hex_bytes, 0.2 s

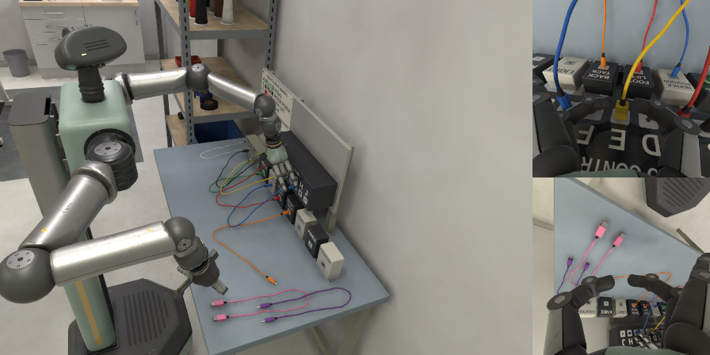R -92 867 667, 16 92 35, -81 -8 58, 16, tips 0 -18 129, 23 101 131, 0 16 130, -23 102 129. L 118 841 1172, 23 97 -1, -37 10 92, 23, tips 0 23 129, 23 -102 130, 0 -18 130, -23 -103 129. Base. Camera 1020, 4 59 81, 100 -8 0

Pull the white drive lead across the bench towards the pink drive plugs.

800800800800800800DFF8008008008008008008008008008008008008077FE7E0800800800D908007E37FB800800800800800800800800800800800800
